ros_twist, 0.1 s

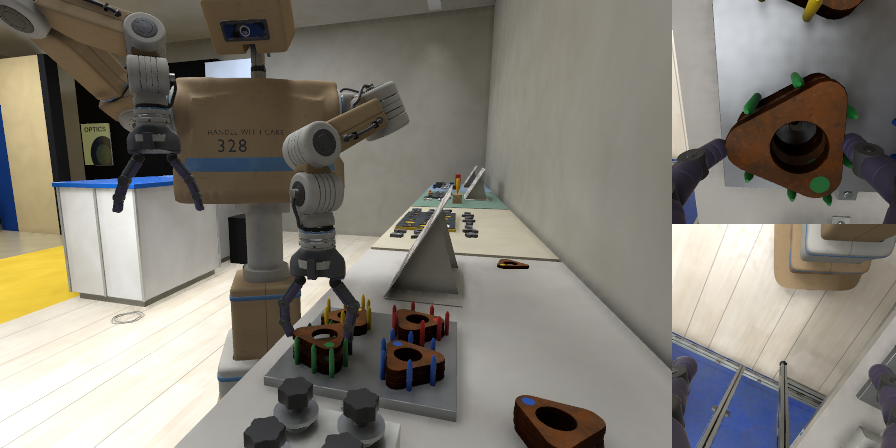R 276 -187 267, 0 0 -100, 0 100 0, 126, tips 0 -74 146, 0 74 147. L 444 99 65, -1 0 -100, 36 93 0, 85, tips 0 51 146, 0 -50 147. Base. Camera 1047 37 352, -97 15 -17, 15 99 0

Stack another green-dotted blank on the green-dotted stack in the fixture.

right_twist: {linear: {x: 0.000, y: 0.000, z: 0.000}, angular: {x: 0.00, y: 0.00, z: 0.00}}
right_gripper: {position: 0.126}
right_thumb: {thumb_x: 0.000, thumb_y: 0.000, thumb_z: 0.000}
right_index: {index_x: 0.000, index_y: 0.000, index_z: 0.000}
left_twist: {linear: {x: -0.001, y: -0.003, z: -0.046}, angular: {x: 0.00, y: 0.00, z: 0.00}}
left_gripper: {position: 0.070}
left_thumb: {thumb_x: 0.000, thumb_y: 0.081, thumb_z: 0.007}
left_index: {index_x: 0.000, index_y: -0.108, index_z: 0.016}
cmd_vel: {linear: {x: 0.000, y: 0.000}, angular: {z: 0.00}}
